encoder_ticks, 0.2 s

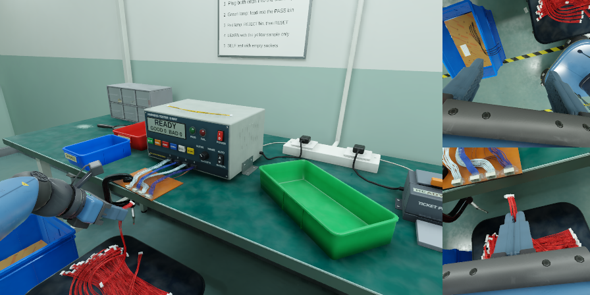R joints -2 3 74 -49 -52 -107, 551 -335 779, 50 -58 -64, -75 -66 0, 4. L joints -26 39 77 0 -109 135, 608 -39 1011, 11 -5 -99, -94 -33 -9, 94. Torso joints 725. Camera -52 -463 1171, 91 -20 -35, -22 -98 0
2030,2084,2891,1493,1458,832,4,1756,2490,2921,2049,813,3582,94,725

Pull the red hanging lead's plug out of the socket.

2032,2079,2910,1502,1450,816,0,1755,2489,2923,2049,812,3582,94,725
